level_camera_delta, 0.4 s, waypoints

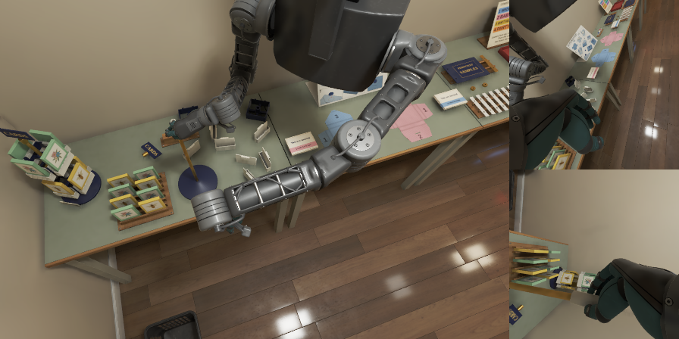R -287 863 630, -64 57 52, -66 -6 -75, 18, tips 16 30 124, 23 62 126, 6 64 124, -10 43 56. L -68 817 263, -10 96 -26, -35 -28 -90, 23, tips 15 -28 125, 24 -66 126, 6 -66 125, -10 -40 66. Base. Camera 1311, -1 88 47, 100 1 0

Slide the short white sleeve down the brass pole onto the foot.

R500494500500500500485t501510498i499491497m500500501r500500500 L500500500500500500499t500500500i500500500m500500500r500500500 B500500500
